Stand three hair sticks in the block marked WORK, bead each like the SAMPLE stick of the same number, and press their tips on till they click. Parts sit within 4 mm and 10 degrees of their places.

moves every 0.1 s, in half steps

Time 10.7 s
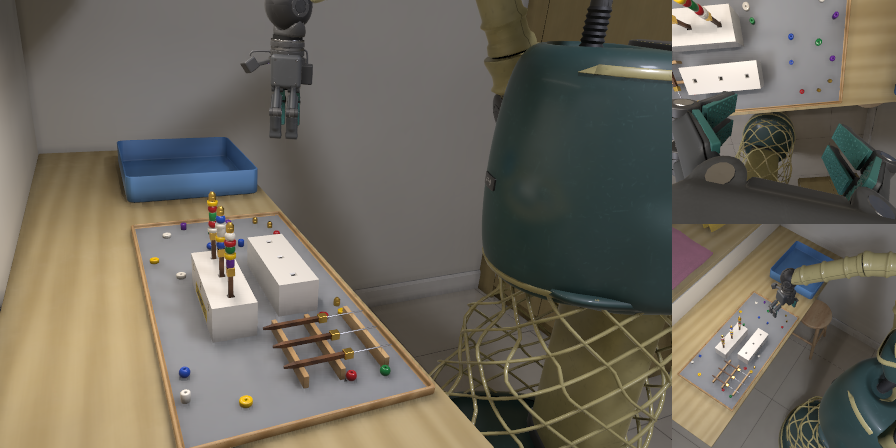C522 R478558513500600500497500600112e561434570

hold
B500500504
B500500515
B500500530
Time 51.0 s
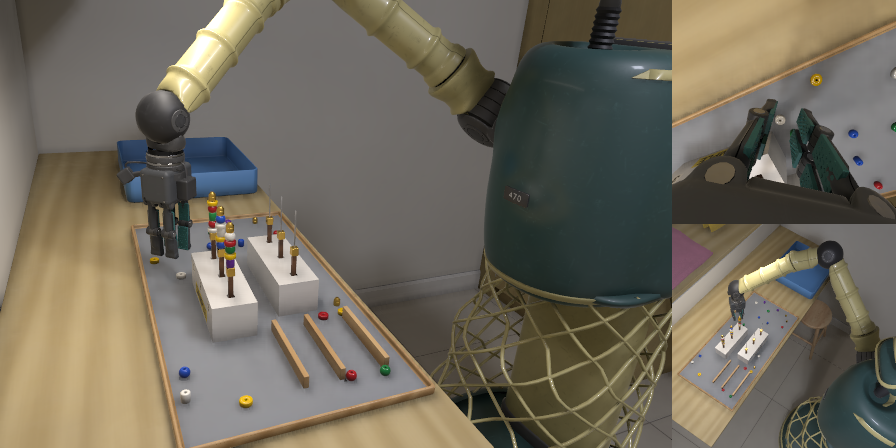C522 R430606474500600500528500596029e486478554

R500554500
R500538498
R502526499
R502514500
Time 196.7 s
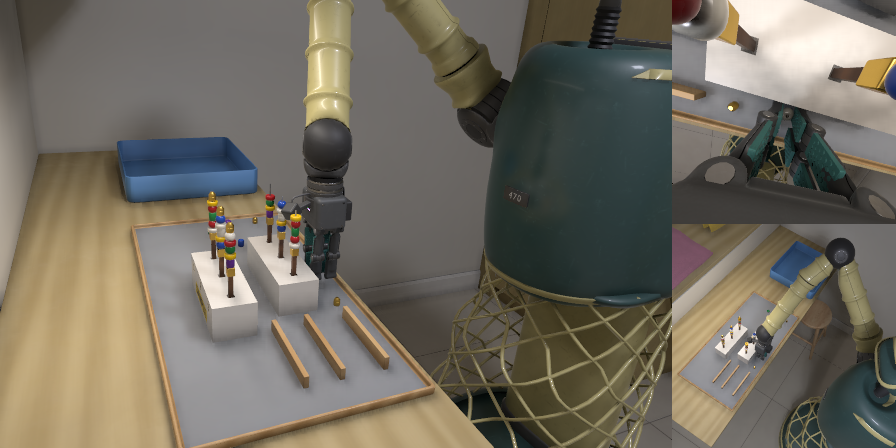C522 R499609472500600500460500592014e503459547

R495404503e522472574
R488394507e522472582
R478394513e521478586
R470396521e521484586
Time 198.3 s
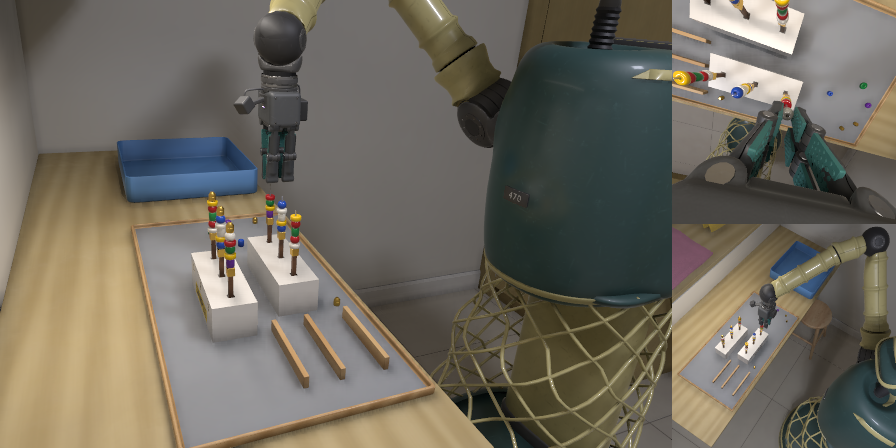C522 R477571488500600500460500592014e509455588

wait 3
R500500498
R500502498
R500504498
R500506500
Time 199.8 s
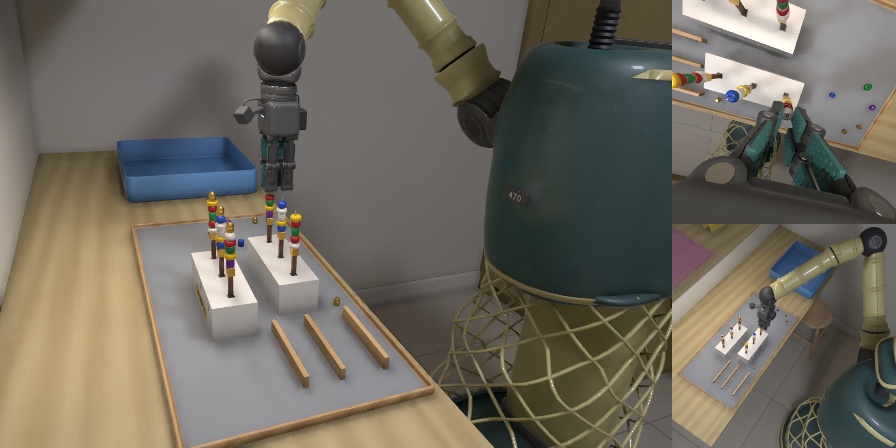C522 R477575487500600500460500592014e508456586

R500510500
R500510500
R502508499500500500515
R502504499
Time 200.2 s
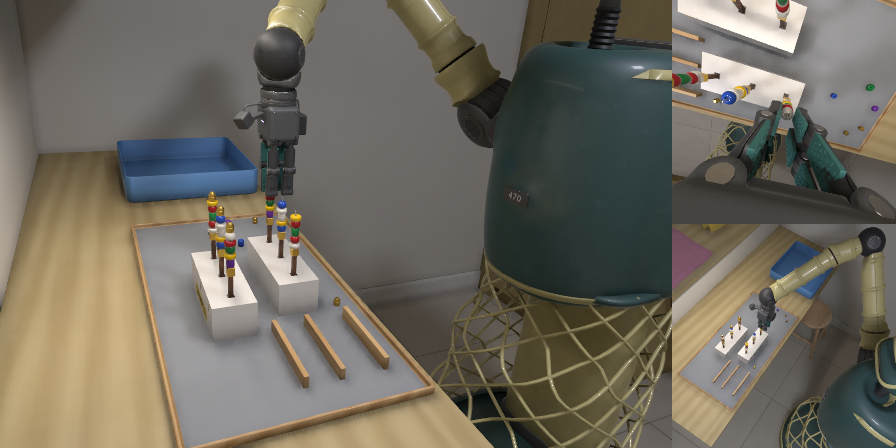C522 R477577487500600500460500592026e507456585

hold
R500500500
hold
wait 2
R500492500
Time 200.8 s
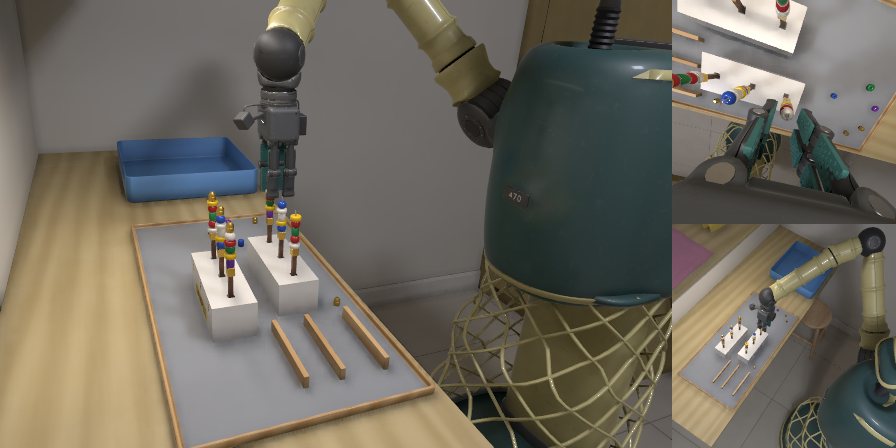C522 R477577487500600500460500592029e507456585

R500480502e503500513
R499460510e511496528
R495448526500498500500e520494544
R488472555500494500500e514508566
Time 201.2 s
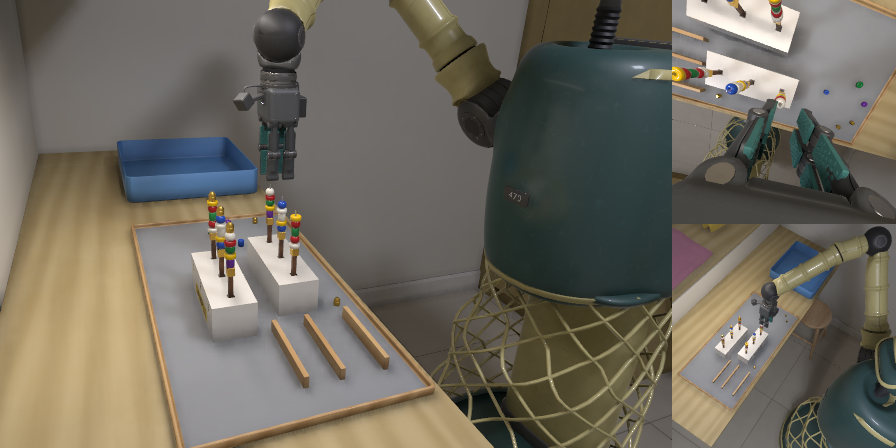C522 R476569491500600500459500591029e510456591

R481512582500492500500e504524580
R479550590500492498500e494536573
R481568582502492500500e489538559
R483576574502492500500
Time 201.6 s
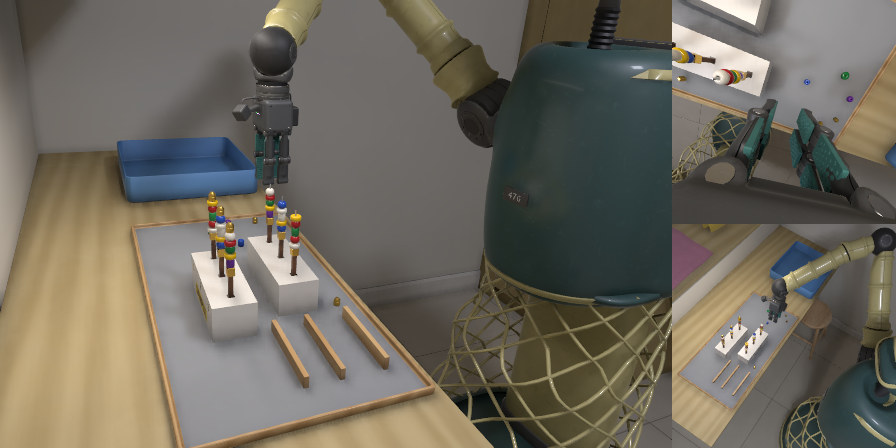C522 R472580510500600500453500588029e509463607

R483576574502492500500
R484576578500492500500e489540551
R484574577500492500500e490544553
R484570570502492500500e491542545
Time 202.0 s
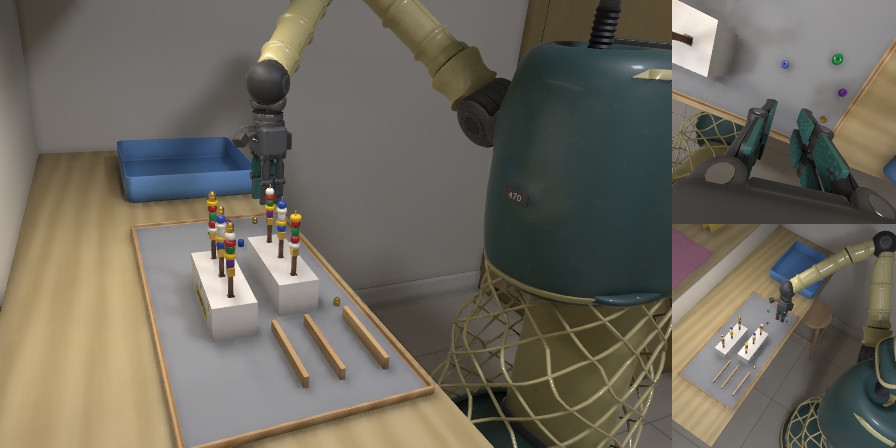C522 R468596526501600499448501585029e506472618

R487564561501494502500e492536537
R490552549501494502500e494528530
R492538537
R496522522
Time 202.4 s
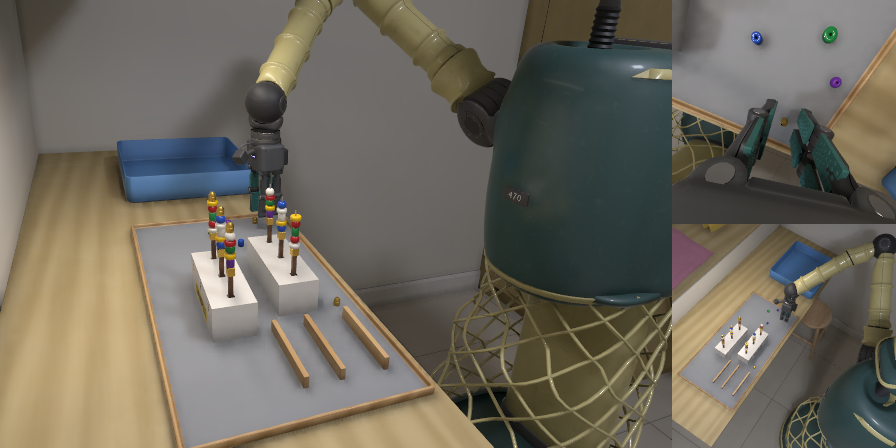C522 R466607536500600500445500583029e505479625

R498510510
hold
R500502500500498500500
hold
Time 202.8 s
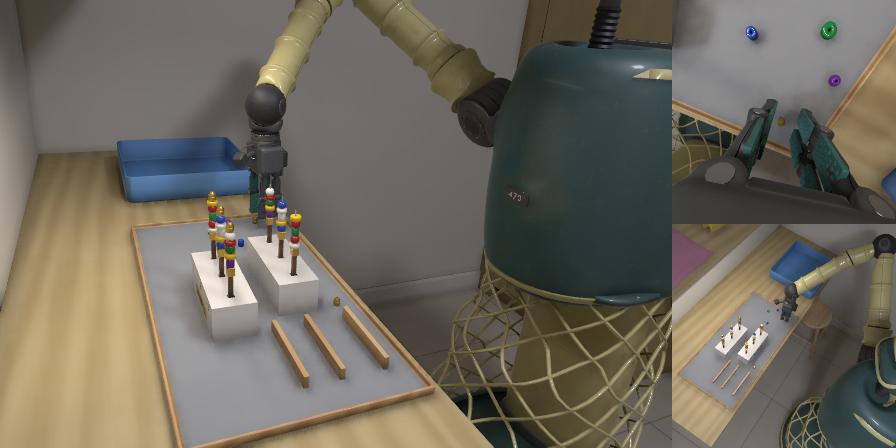C522 R465608537500600500444500583029e505479626

hold
hold
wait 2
R500506498500500500494
R500512498
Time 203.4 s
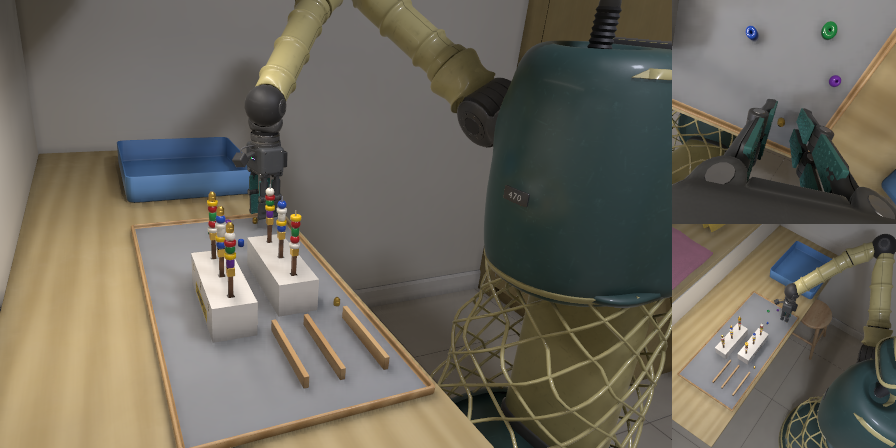C522 R465608537500600500444500583025e505480626

R500522500
R502528500e485512492
R502528500e487512493
R500524498e488510491
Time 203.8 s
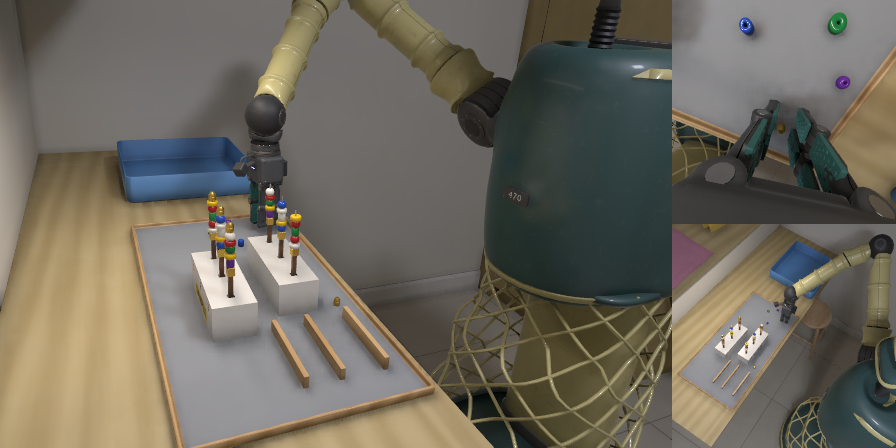C522 R465614537500600500444500583023e502481624

R500514498
R500506500
R502502500
hold
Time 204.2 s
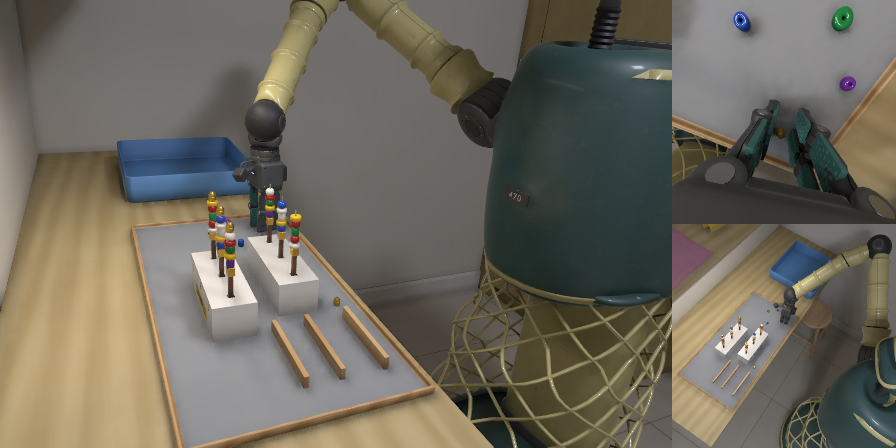C522 R465616537500600500444500583023e501482623

R500500498500500500477
hold
hold
hold
